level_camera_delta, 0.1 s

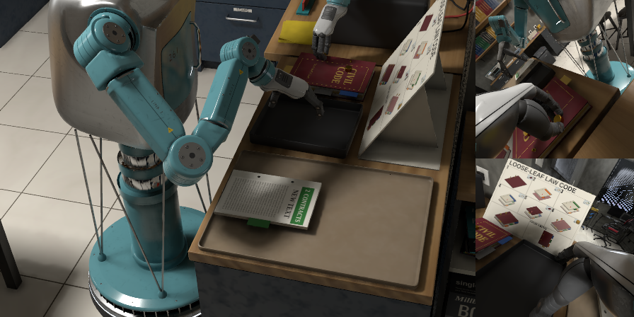R 82 1040 1469, 11 94 31, 94 0 -33, 96, tips 15 -12 123, 21 106 124, 4 106 125. L 180 1098 1808, 0 100 1, 46 -1 89, 9, tips 12 -35 123, 24 -59 125, 6 -60 125. Base. Camera 1143, -3 63 78, 100 5 0

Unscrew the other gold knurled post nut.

R500500500 L499499499499446499491t506489497i499505498m500507497 B500500500
